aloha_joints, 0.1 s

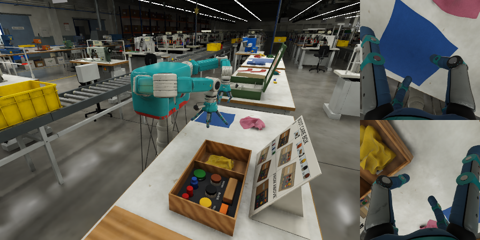R joints 95 59 -84 116 100 -80 -26, 403 -184 164, 1 0 -100, -19 98 0, 53, tips 0 -34 123, 94 0 111, 0 32 123, -94 0 111. L joints 80 69 -71 125 -85 86 65, 372 238 152, 0 0 -100, 99 -15 0, 52, tips 0 33 123, 92 0 112, 0 -33 123, -95 0 110. Torso joints 436. Base. Camera 676 -1057 616, -41 80 -43, 89 46 -1
[1.404, 1.207, -1.244, 2.187, -1.481, 1.497, 1.128, 0.41, 0.000, 0.033, 0.123, 0.092, 0.000, 0.112, 0.000, -0.033, 0.123, -0.095, 0.000, 0.110, 1.651, 1.038, -1.466, 2.027, 1.743, -1.391, -0.455, 0.42, 0.000, -0.034, 0.123, 0.094, 0.000, 0.111, 0.000, 0.032, 0.123, -0.094, 0.000, 0.111, 0.436, 0.000, 0.000, 0.000]

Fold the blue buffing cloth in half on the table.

[1.397, 1.212, -1.244, 2.179, -1.484, 1.496, 1.070, 0.41, 0.000, 0.033, 0.123, 0.096, 0.000, 0.108, 0.000, -0.033, 0.123, -0.097, 0.000, 0.109, 1.659, 0.977, -1.447, 2.065, 1.730, -1.388, -0.498, 0.42, 0.000, -0.033, 0.123, 0.096, 0.000, 0.109, 0.000, 0.033, 0.123, -0.096, 0.000, 0.109, 0.436, 0.000, 0.000, 0.000]
